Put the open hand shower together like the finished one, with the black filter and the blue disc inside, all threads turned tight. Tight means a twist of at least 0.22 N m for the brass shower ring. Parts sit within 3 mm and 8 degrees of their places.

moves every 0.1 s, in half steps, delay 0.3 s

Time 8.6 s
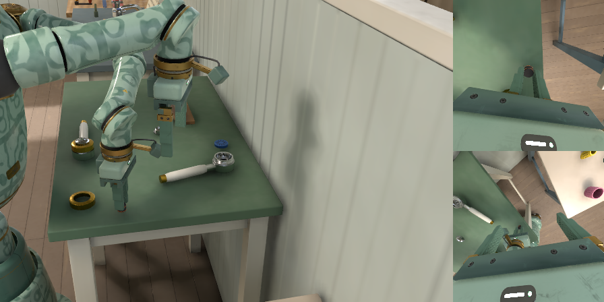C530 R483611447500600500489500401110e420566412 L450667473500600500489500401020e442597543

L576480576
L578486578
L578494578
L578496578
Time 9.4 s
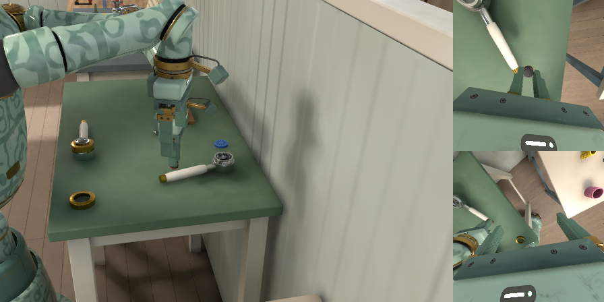C530 R483611448500600500489500401110e420566412 L479655502499600499489499401020e443592564

L575506572
L568508568
L551512551
L534514531
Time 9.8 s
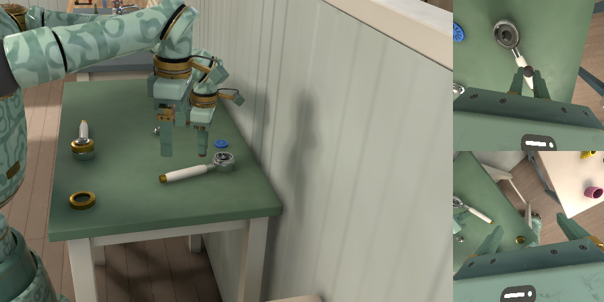C530 R483611448500600500489500401110e420566412 L496656518499600499489499401020e443595567

L516510513
hold
hold
L499498501
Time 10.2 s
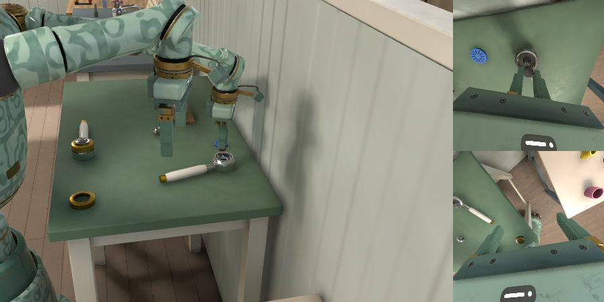C530 R483611448500600500489500401110e420566412 L507659529500600500489499401020e443598562

hold
hold
hold
L500516500
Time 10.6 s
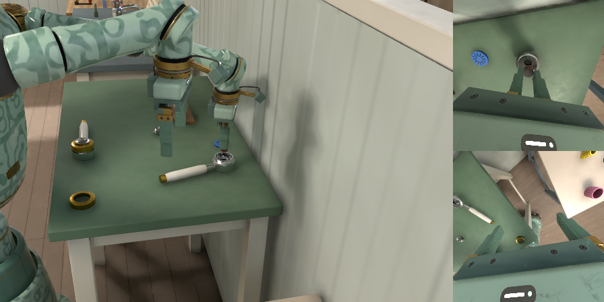C530 R483611448500600500489500401110e420566412 L508659529500600500489500401020e443598562

L501532501
L500534503
L499524501
L500516500
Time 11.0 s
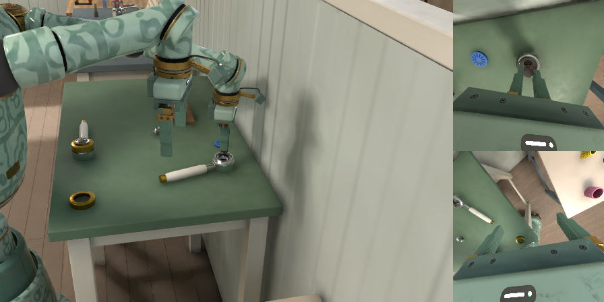C530 R483611448500600500489500401110e420566412 L508661529500600500489500401020e443599562

L499514499
L499508499
hold
hold
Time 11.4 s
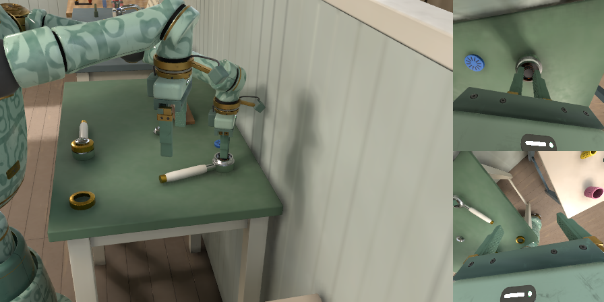C530 R483611448500600500489500401110e420566412 L508666530500600500490500401020e443602561

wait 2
L499498501
L499496501
hold
L497496500500500500510
L497498500500500500507
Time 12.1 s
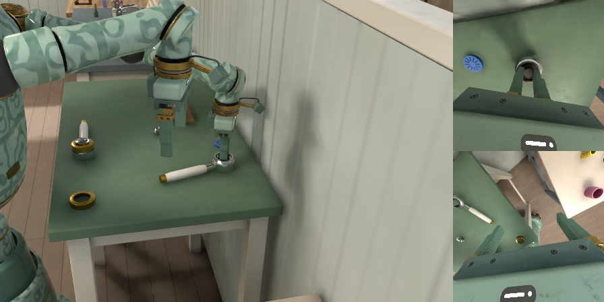C530 R483611448500600500489500401110e420566412 L508667530500600500489500401020e443602561

hold
hold
L500498500
L499496499
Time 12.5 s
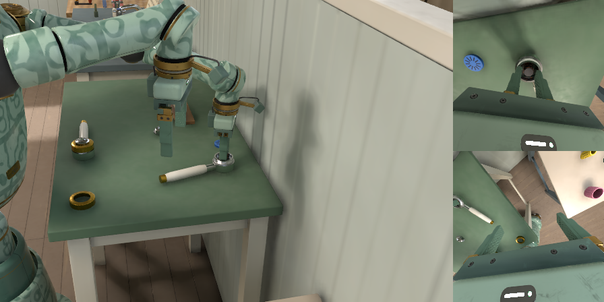C530 R483611448500600500489500401110e420566412 L508666530500600500489500401027e443602561

L499492499
hold
hold
hold
L499500501500500500473
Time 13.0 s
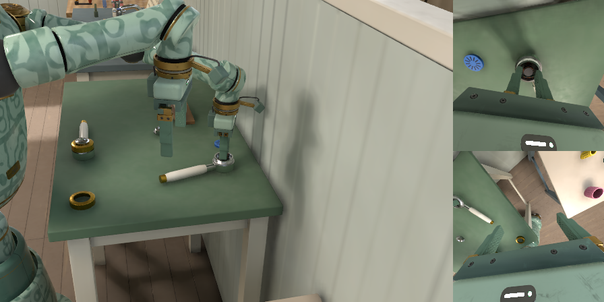C530 R483611448500600500489500401110e420566412 L508666530500600500489500401027e443602561

hold
hold
hold
hold
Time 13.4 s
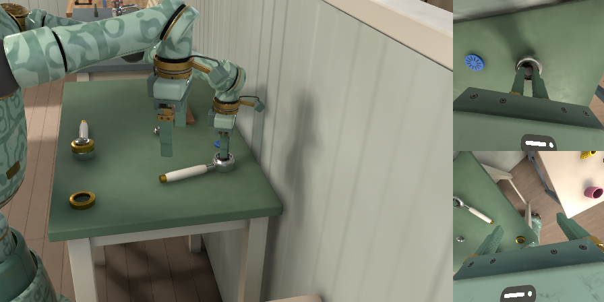C530 R483611448500600500489500401110e420566412 L508666530500600500489500401000e443602561

L500502500
L500508500
L499510499
L499510499
L499512499
L497514500
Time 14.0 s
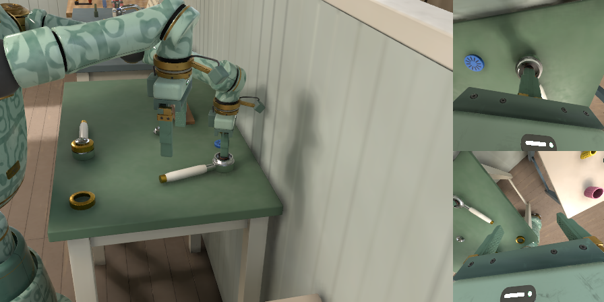C530 R483611448500600500489500401110e420566412 L508667530500600500489500401000e443602561

L499514501
L499516501
L500516500
L500516500
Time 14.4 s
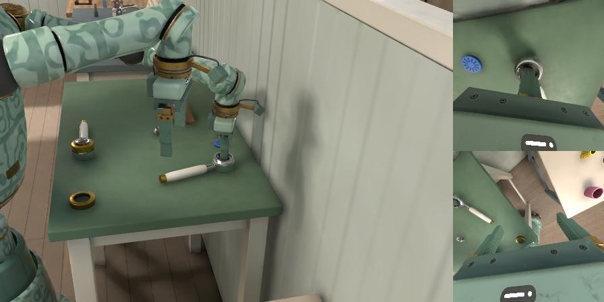C530 R483611448500600500489500401110e420566412 L508668530500600500489500401000e443603560

L499512501
hold
hold
L499484501
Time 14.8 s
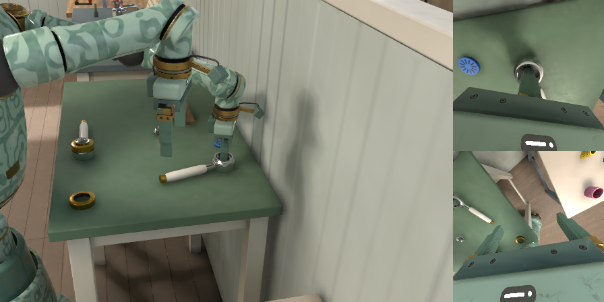C530 R483611448500600500489500401110e420566412 L508670530500600500489500401000e443604559

L497458506
L497436531
L493438561500500500540
L493458589500500500540
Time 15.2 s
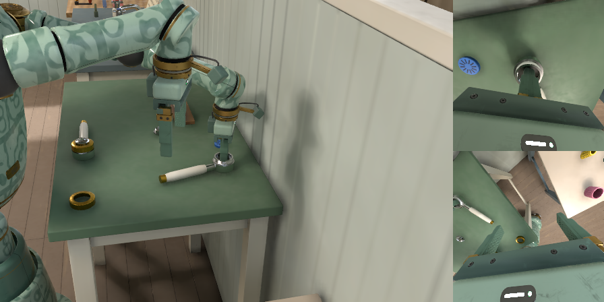C530 R483611448500600500489500401110e420567412 L508670530500600500489500401000e443604560

L493482600500500500540e487486581
L493498600499500501523e484494572
L493506592
L494512568
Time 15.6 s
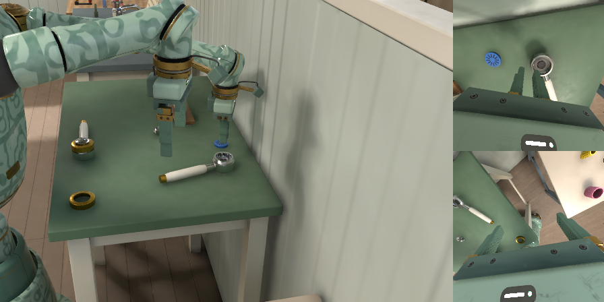C530 R483611448500600500489500401110e420566412 L507658541501600500489500401033e442598573

L497516542
L499512518
hold
hold
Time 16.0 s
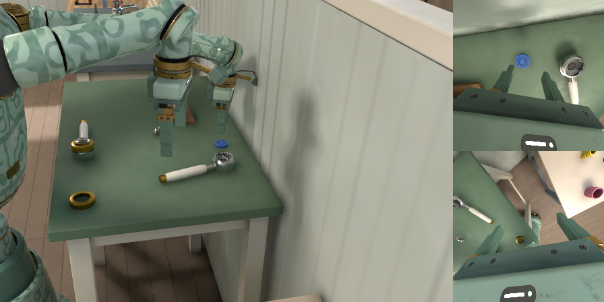C530 R483611448500600500489500401110e420566412 L506659559500600499489499401056e439598586

hold
hold
L499524499
L497546500
L497554503
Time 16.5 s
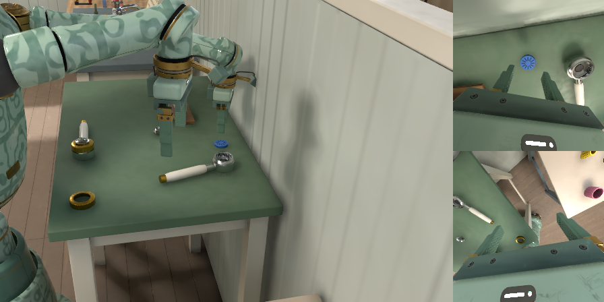C530 R483611448500600500489500401110e420566412 L506661561500600499489499401056e438599587

L499544501
L500536500
L499528499
L499518499
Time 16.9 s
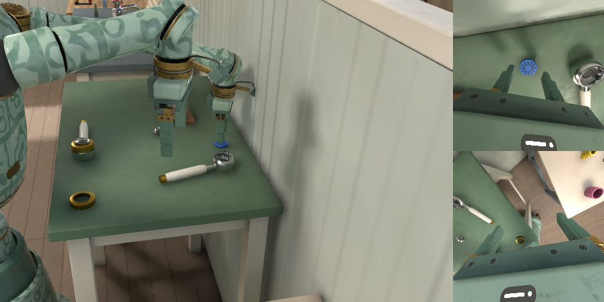C530 R483611448500600500489500401110e420566412 L506669562500600499489499401056e438603586

hold
hold
L499498501
hold
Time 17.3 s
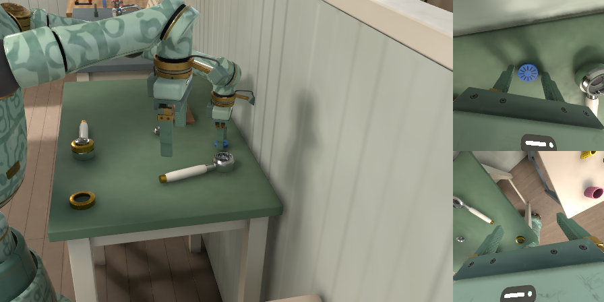C530 R483611448500600500489500401110e420566412 L506675561500600499489499401056e438607584

hold
L499498499500500500479
hold
hold
hold
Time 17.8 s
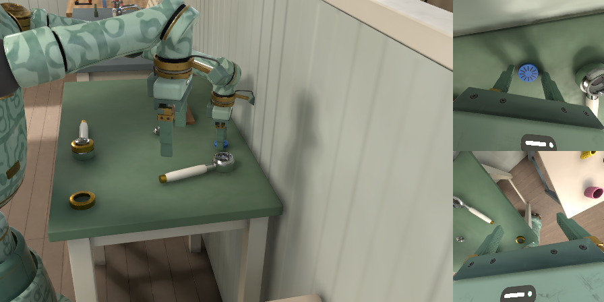C530 R483611448500600500489500401110e420566412 L506675562500600499489499401056e438607585

L500494500
L499472499500500500494
L499444493
L500422472
L501418448
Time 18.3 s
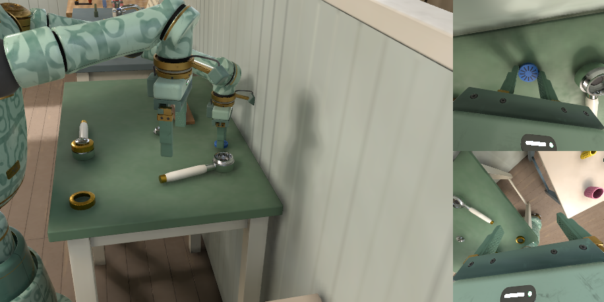C530 R483611448500600500489500401110e420566412 L506674561500600499489499401040e438606585

L504438419
L504466400e521476431
L504490394
L504502402501500499500
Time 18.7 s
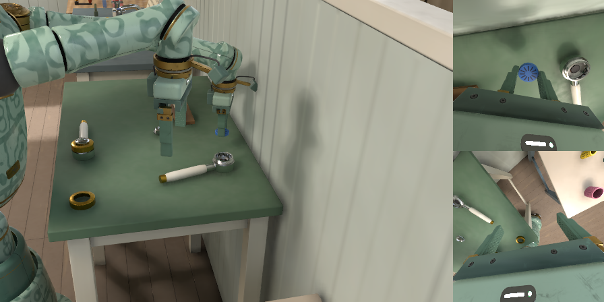C530 R483611448500600500489500401110e420566412 L506659554500600499489499401040e440598581

L503512426
L503518455
L501512479
hold
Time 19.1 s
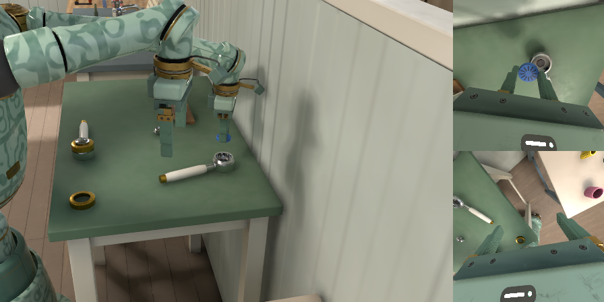C530 R483611447500600500489500401110e420566412 L507657535500600500489500401040e443597568

hold
hold
hold
hold
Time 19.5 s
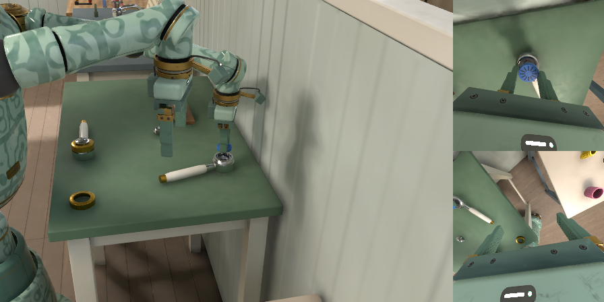C530 R483611448500600500489500401110e420566412 L508659529500600500489500401040e443599562

hold
L497514503
L497528503
L497528503
L499518501
L499514501
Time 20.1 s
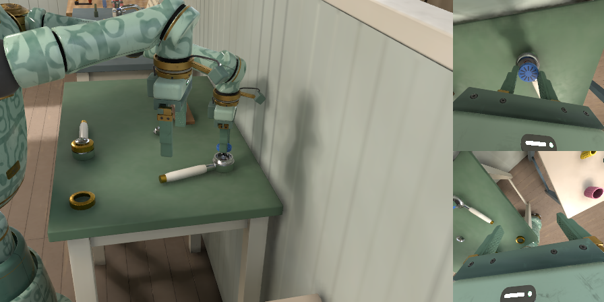C530 R483611448500600500489500401110e420566412 L507661529500600500489500401040e443600562

L500512500
L500508500
hold
hold
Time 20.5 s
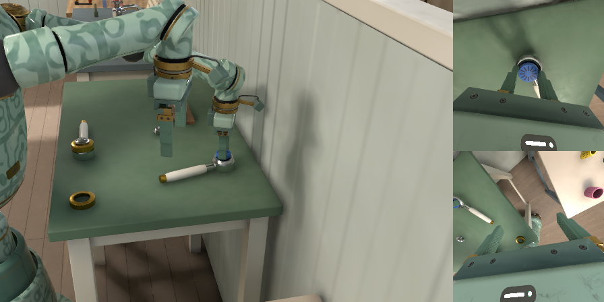C530 R483611448500600500489500401110e420566412 L507666530500600500489500401040e443602562

hold
hold
L499498499500500500514
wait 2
L499498501
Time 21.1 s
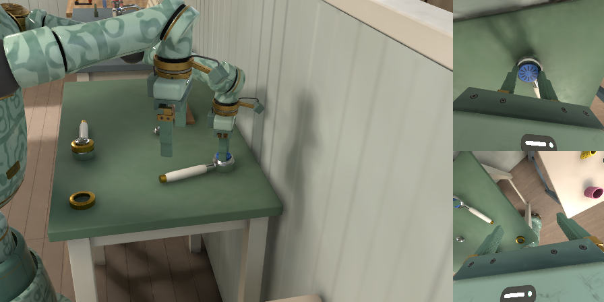C530 R483611448500600500489500401110e420566412 L507667530500600500489500401040e443602562

hold
hold
hold
L493478507
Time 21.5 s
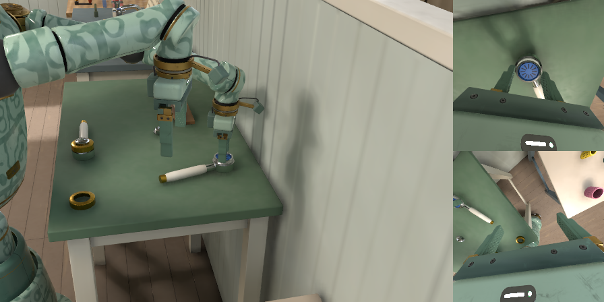C530 R483611448500600500489500401110e420566412 L507667530500600500489500401054e443602562

L482460518
L460456540
L439466558
L428478569e470476620
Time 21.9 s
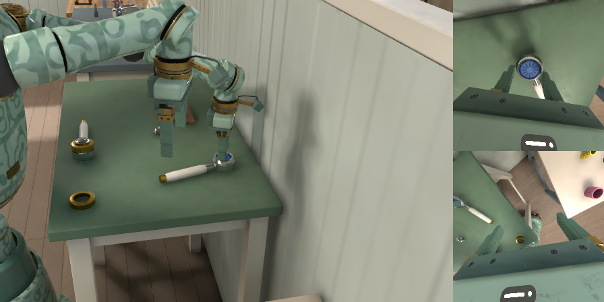C530 R483611447500600500489500401110e420566412 L507664531500600500489500401054e443602563

L425486572
L424492571
L424496571
L425500572
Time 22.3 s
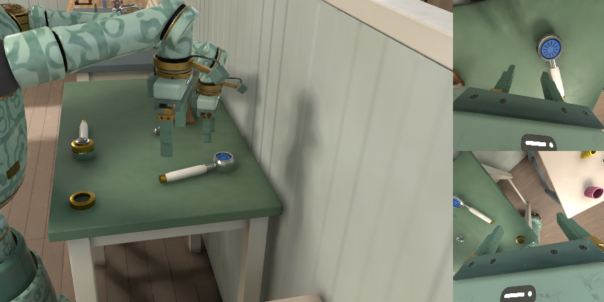C530 R483611448500600500489500401110e420567412 L493657544501600500489500401054e437596590

L425502572
L425502572
L425504572
L429508568
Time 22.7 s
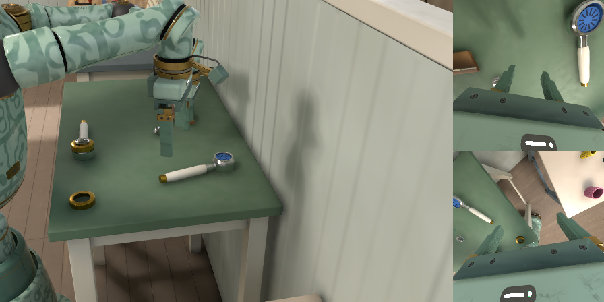C530 R483611448500600500489500401110e420567412 L477657559501600500489500401054e426595609

L436510561
L452514545
L469516528
L484510513
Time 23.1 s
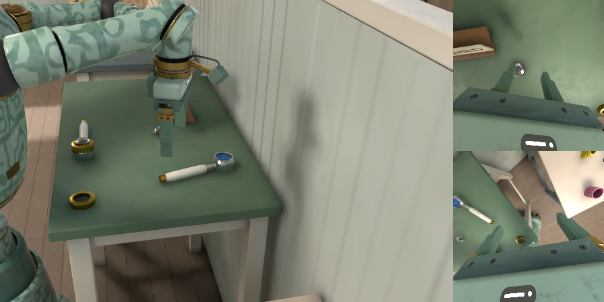C530 R483611448500600500489500401110e420567412 L465658571501600500489500401054e415595620

hold
hold
L500500500
hold
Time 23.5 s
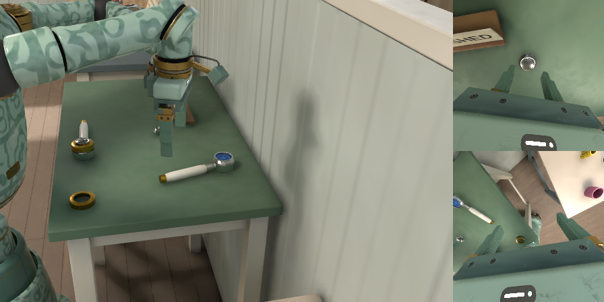C530 R483611448500600500489500401110e420567412 L459660576500600500489500401054e407596625

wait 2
L499522501
L499542501
L499548501
L500540500
L500534500
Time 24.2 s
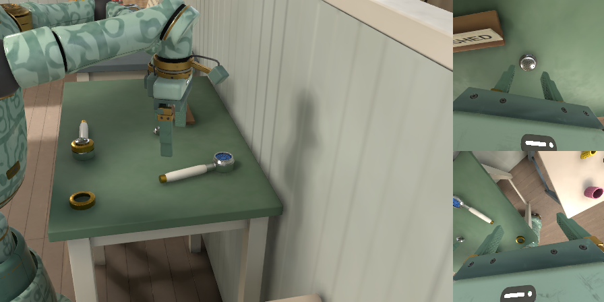C530 R483611448500600500489500401110e420566412 L459662576500600500489500401054e408596625

L499528499
L499516499
L499506501
hold
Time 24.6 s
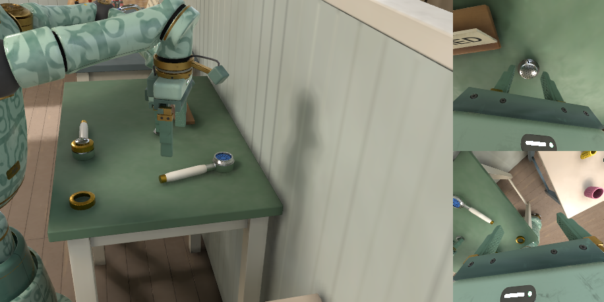C530 R483611448500600500489500401110e420566412 L459671576500600500489500401054e408600624

hold
hold
L499498499500500500479
hold
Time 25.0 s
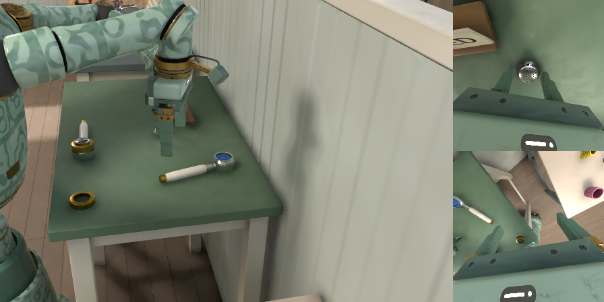C530 R483611448500600500489500401110e420566412 L459673577500600500489500401054e408601624

hold
hold
L501484499
L503460497500500500494
L514436486
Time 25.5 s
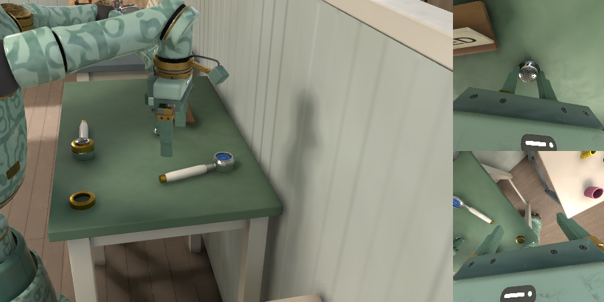C530 R483611448500600500489500401110e420566412 L459673576500600500489500401037e409600624

L533426468
L552430448
L567448434
L574466427e572480431
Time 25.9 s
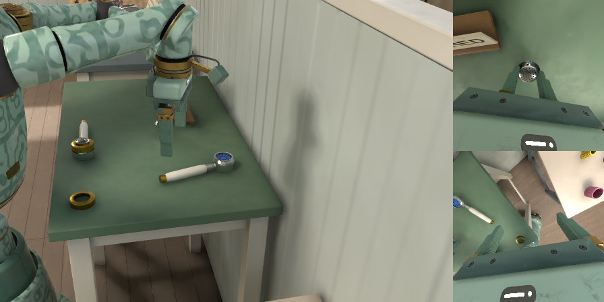C530 R483611448500600500489500401110e420566412 L461664575500600500489500401037e409598624

L575480425
L575488425
L576496424
L578500422
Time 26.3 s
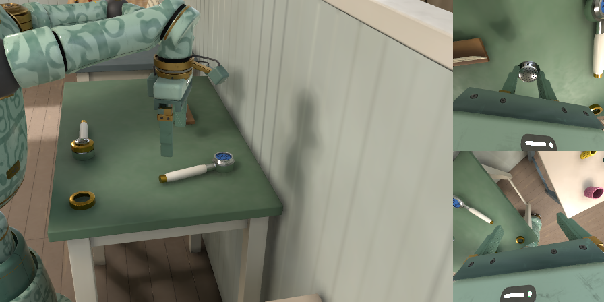C530 R483611448500600500489500401110e420566412 L475655561499600500489500401037e422594613

L578502422
L576504424
L572508428
L559512441
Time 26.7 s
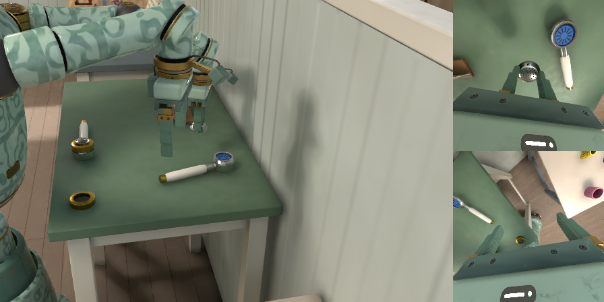C530 R483611448500600500489500401110e420566412 L492654545499600500489500401037e436594594

L541516459
L524514479
L510508493
hold
